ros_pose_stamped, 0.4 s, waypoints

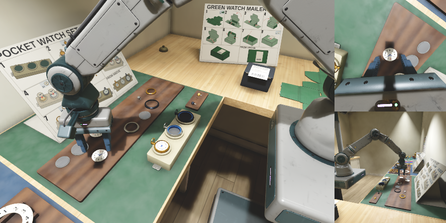R 612 232 56, 0 0 -100, 88 48 0, 54. Base. Camera 301 467 468, 31 -71 -64, -91 -41 2
pose: {position: {x: 0.6119, y: 0.2320, z: 0.0564}, orientation: {x: -0.511, y: -0.860, z: -0.002, w: 0.001}}
gripper: {position: 0.0539}
base: {forward: 0.0000, left: 0.0000, turn_left: 0.000}

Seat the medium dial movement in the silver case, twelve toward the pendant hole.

pose: {position: {x: 0.6112, y: 0.2324, z: 0.0273}, orientation: {x: -0.507, y: -0.862, z: -0.002, w: 0.001}}
